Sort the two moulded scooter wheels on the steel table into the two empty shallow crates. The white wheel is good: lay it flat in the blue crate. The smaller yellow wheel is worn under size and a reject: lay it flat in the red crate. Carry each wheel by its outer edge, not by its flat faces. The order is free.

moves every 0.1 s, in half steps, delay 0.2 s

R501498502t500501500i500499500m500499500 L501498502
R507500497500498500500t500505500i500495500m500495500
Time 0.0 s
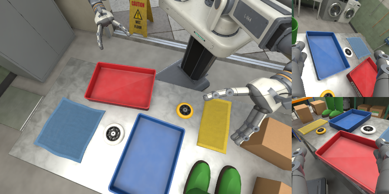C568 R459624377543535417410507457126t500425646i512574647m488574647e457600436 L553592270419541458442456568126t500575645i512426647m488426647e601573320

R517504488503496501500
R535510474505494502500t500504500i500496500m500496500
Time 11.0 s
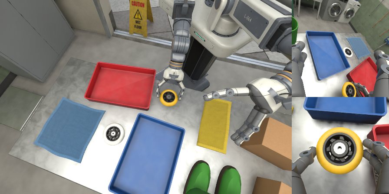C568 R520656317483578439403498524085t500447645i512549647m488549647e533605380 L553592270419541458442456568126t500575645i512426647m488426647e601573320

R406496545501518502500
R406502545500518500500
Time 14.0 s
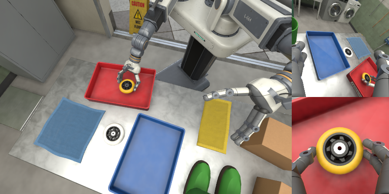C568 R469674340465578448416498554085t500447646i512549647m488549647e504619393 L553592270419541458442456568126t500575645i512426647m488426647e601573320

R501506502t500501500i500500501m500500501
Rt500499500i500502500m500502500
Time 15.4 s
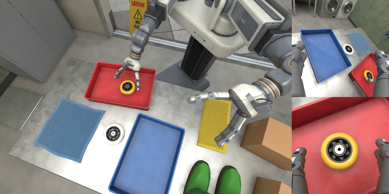C568 R470663342465578448416498554126t500424646i512574647m488574646e505611395 L539601270419547465446464576126t500575645i512426647m488426647e591578316

R512434519 L415552504492518486500
R507454512 L415552504492518486500
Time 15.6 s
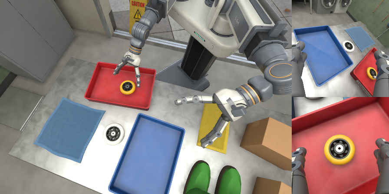C568 R471655344465578448416498554126t500424646i512574647m488574647e506604397 L530608270419551469450469581126t500575645i512426647m488426647e583580313

R503472507 L415552504493520483500
R502486504 L413552505493520483500
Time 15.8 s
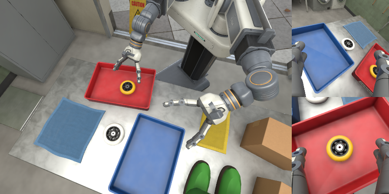C568 R472650345465578448416498554126t500424646i512574647m488574647e507600399 L521614270420554473454474585126t500575645i512426647m488426647e576583311

L413554505491520484500
L415554504491520484500
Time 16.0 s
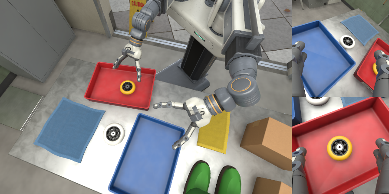C568 R473648346465578448416498554126t500424646i512574647m488574647e507599399 L511620271422558478459479589126t500575645i512426647m488426647e567586308

L414552502493520483500
L415554504494518485500
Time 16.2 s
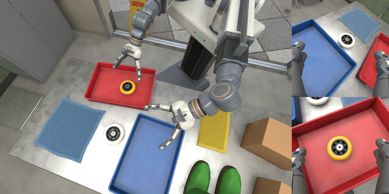C568 R473648346465578448416498554126t500424646i512574647m488574647e507599399 L502626271424562482465484593126t500575645i512426647m488426647e558589305

L416556503492518486500
L417556505491520484500
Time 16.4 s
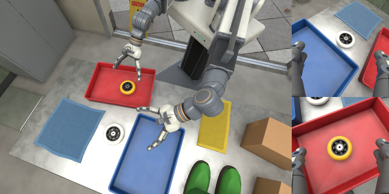C568 R473648345465578448416498554126t500424646i512574647m488574647e507599399 L493632271426566486471488595126t500575645i512426647m488426647e549592302

L418556502491520484500
L418560502493520483500
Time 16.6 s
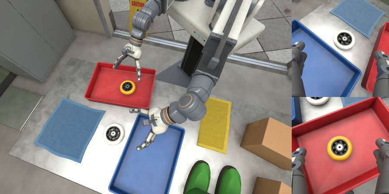C568 R473648345465578448416498554126t500424646i512574647m488574647e507599399 L484639271429570489478493597126t500575645i512426647m488426647e540595299

L423560503494518485500
L430558504492518486500
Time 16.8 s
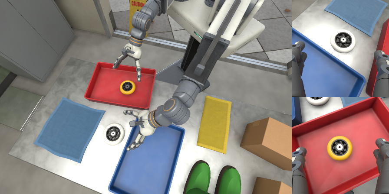C568 R473648346465578448416498554126t500424646i512574647m488574647e507599399 L475646271433574492485497599126t500575645i512426647m488426647e530599297

L441554504493516488500
L460540502496510491500
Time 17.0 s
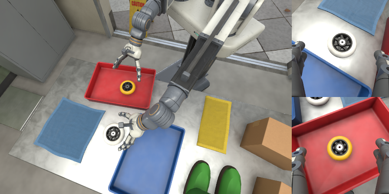C568 R472648345465578448416498554126t500424646i512574647m488574647e507599399 L467653271437577495492500600126t500575645i512426647m488426647e521603295

L477524503498506494500
hold
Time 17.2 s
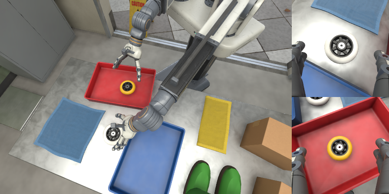C568 R472648346465578448416498554126t500424646i512574647m488574647e507599399 L463657272439579496495501600126t500575645i512426647m488426647e517605294

L499498503
hold
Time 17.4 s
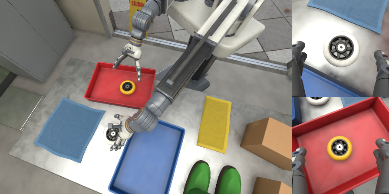C568 R472648345465578448416498554126t500424646i512574647m488574647e507599399 L461659272440580497497502600126t500575645i512426647m488426647e513607293

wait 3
L503494501
hold
hold
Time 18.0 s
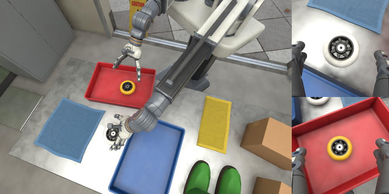C568 R472648346465578448416498554126t500424646i512574647m488574647e507599399 L461659272440580497497502600126t500575645i512426647m488426647e513607293

hold
L497510503
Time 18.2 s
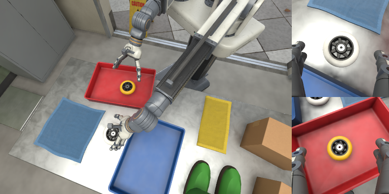C568 R472648345465578448416498554126t500424646i512574647m488574647e507599399 L461659272440580497497502600126t500575645i512426647m488426647e514607293

L491528504
L486544504
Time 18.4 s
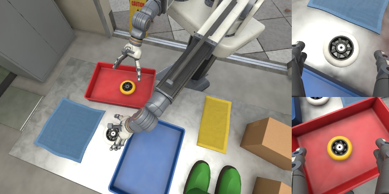C568 R472648346465578448416498554126t500424646i512574647m488574647e507599399 L461660272440580497497502600126t500575645i512426647m488426647e513608293

L484552503
L484552503
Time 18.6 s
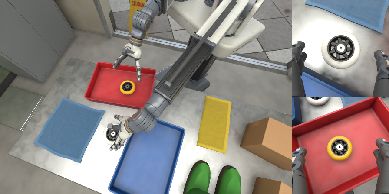C568 R472648346465578448416498554126t500424646i512574647m488574647e507599399 L460663272440580497497502600126t500575645i512426647m488426647e513609293

L486546502
L490532502
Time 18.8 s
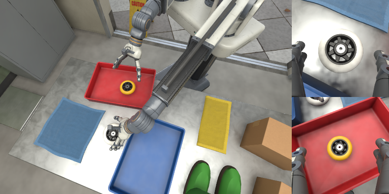C568 R472648345465578448416498554126t500424646i512574647m488574647e507599399 L458671272440580497497502600126t500575645i512426647m488426647e510617293

L493520503t500496500i500504500m500504500
L496510502t500488500i500512500m500512500
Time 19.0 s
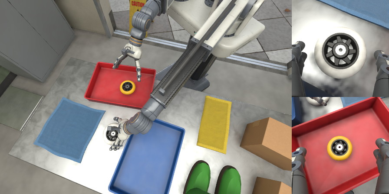C568 R472648345465578448416498554126t500424646i512574647m488574647e507599399 L456675272440580497497502600126t500575645i512426647m488426647e509620293

L498506501t500488500i500512500m500512500
Lt500490500i500511500m500511500
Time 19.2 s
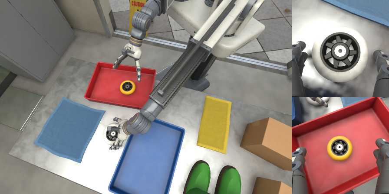C568 R472648345465578448416498554126t500424646i512574647m488574647e507599399 L456676272440580497497502600126t500572646i512429647m488429647e508621293

Lt500497500i500502500m500502500
Lt500498502i500504501m500503501
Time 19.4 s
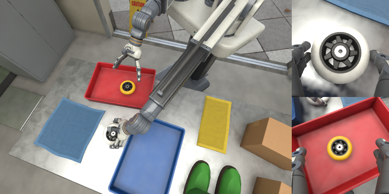C568 R472648345465578448416498554126t500424646i512574647m488574647e507599399 L455677272440580497497502600110t500564645i512438646m488438646e508622293

Lt500490503i500509502m500508502
Lt500485504i500513503m500513503
Lt500485503i500512502m500512502
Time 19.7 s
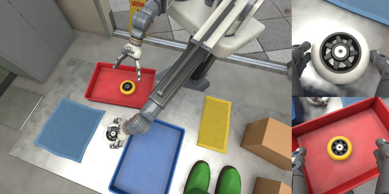C568 R472648346465578448416498554126t500424646i512574647m488574647e507599399 L456677272440580497497502600110t500565646i512438647m488438647e508622293

L501496502t500482501i500515501m500515501
L501488502498498501500t500482501m500514501
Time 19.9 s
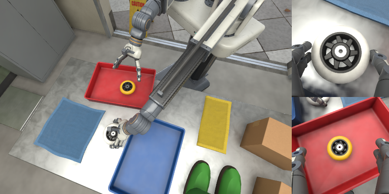C568 R473648346465578448416498554126t500424646i512574647m488574647e507599399 L456677272440580497497502600108t500564647i512439647m488439647e508622292

L501472502498494501500
L504444500500486500500
L512424497500478500500
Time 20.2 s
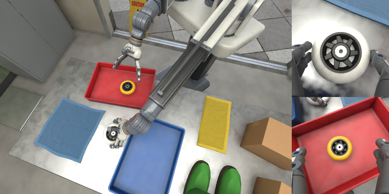C568 R472648345465578448416498554126t500424646i512574647m488574647e507599399 L456676272440580496496502600108t500564646i512439647m488440647e508620293

L523410492500474500500
L532408484500472500500
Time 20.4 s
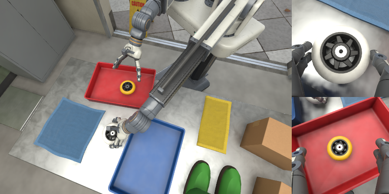C568 R472648345465578448416498554126t500424646i512574647m488574647e507599399 L456669272441580492490502599108t500564646i512439647m488440647e509614296

L549418472500472500500
L563434464498472501500
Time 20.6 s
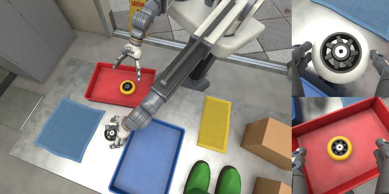C568 R472648345465578448416498554126t500424646i512574647m488574647e507599399 L459660270442580486480502598108t500564646i512439647m488440647e512606298

L576456459500472500500
L581474455500470500500
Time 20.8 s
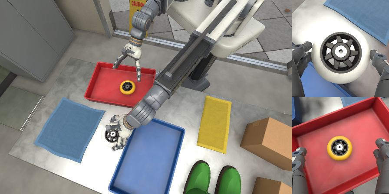C568 R472648345465578448416498554126t500424646i512574647m488574647e507599399 L463654268443580482472502596108t500564646i512439647m488440647e514602298

L584494451500470500500
L582510452498472501500
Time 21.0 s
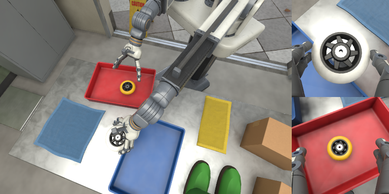C568 R472648346465578448416498554126t500424646i512574647m488574647e507599399 L473648262446580474460502592108t500564646i512439647m488440647e523598297

L581524455500472500500
L578534458500470500500
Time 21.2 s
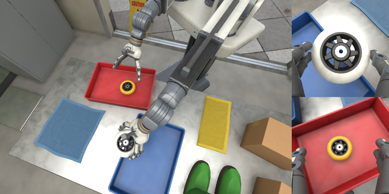C568 R472648345465578448416498554126t500424646i512574647m488574647e507599399 L482649256449580468450502587108t500564646i512439647m488440647e529599296

L569542462500472500500
L556542467500476500500
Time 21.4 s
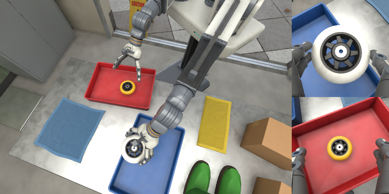C568 R472648345465578448416498554126t500424646i512574647m488574647e507599399 L490652251452580463441502581108t500564646i512439647m488440647e534602294

L539534479499484498500
L522522491499490498500
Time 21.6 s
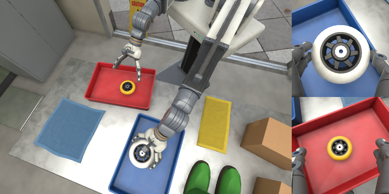C568 R473648345465578448416498554126t500424646i512574647m488574647e507599399 L497657247456580459433502575108t500564646i512439647m488440647e537606293

L510510498
L503500501498498501500
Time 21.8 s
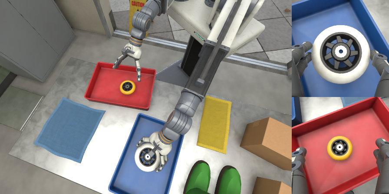C568 R473648345465578448416498554126t500424646i512574647m488574647e507599399 L501661245459580457430502571108t500564646i512439647m488440647e538609293

hold
L501494502500500500500
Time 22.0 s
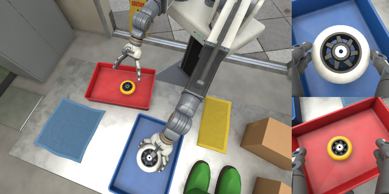C568 R473648345465578448416498554126t500424646i512574647m488574647e507599399 L501662245459580456429502570108t500564646i512439647m488440647e539609293

hold
L501496502
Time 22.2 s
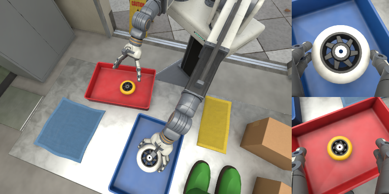C568 R473648345465578448416498554126t500424646i512574647m488574647e507599399 L501662245459580455429503570108t500564646i512439647m488440647e539609293

hold
hold
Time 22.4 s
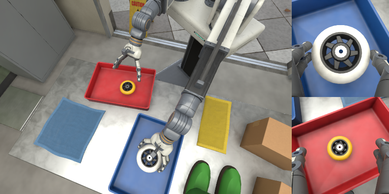C568 R472648345465578448416498554126t500424646i512574647m488574647e507599399 L501662245459580456429502570108t500564646i512439647m488440647e539609293

hold
hold
L499496503
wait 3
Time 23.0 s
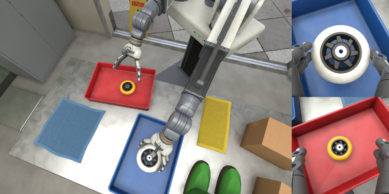C568 R473648345465578448416498554126t500424646i512574647m488574647e507599399 L501662245459580456429502570108t500564646i512439647m488440647e538609293

L502508504
L502520504
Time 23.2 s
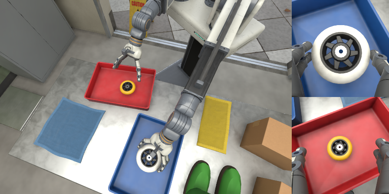C568 R472648345465578448416498554126t500424646i512574647m488574647e507599399 L501662245459580456429502570108t500564646i512439647m488440647e538609293

L501532502
L503538501
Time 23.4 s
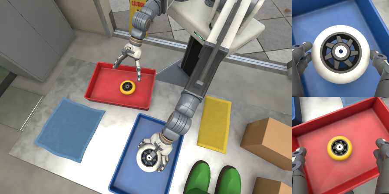C568 R473648345465578448416498554126t500424646i512574647m488574647e507599399 L501664245459580456429502570108t500564646i512439647m488440647e538610293

L503538501
L503534501
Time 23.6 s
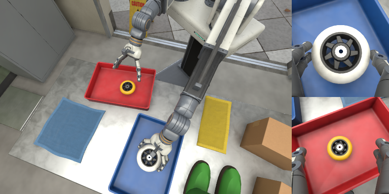C568 R472648345465578448416498554126t500424646i512574647m488574647e507599399 L501669245459580456429502570108t500564646i512439647m488440647e538615293

L501524502
L501514502t500487502i500511502m500510501
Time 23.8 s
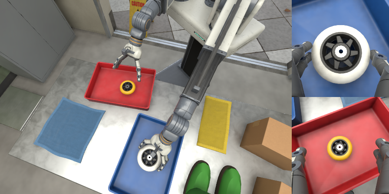C568 R473648345465578448416498554126t500424646i512574647m488574647e507599399 L501673245459580456429502570108t500564646i512439647m488440647e538618293

L501506502t500496501i500504501m500503501
L501502502t500501500i500499500m500499500
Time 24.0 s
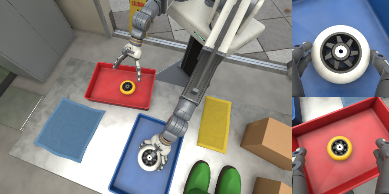C568 R472648345465578448416498554126t500424646i512574647m488574647e507599399 L501675245459580456429502570108t500564646i512439647m488440647e538620293

Lt500502500i500498500m500498500
Lt500503500i500497500m500497500
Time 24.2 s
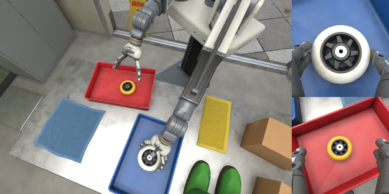C568 R473648345465578448416498554126t500424646i512574647m488574647e507599399 L501676244459580456429502570110t500565646i512438647m488439647e538621293

Lt500504500i500496500m500496500
Lt500508500i500490500m500490500
Li500491500m500491500
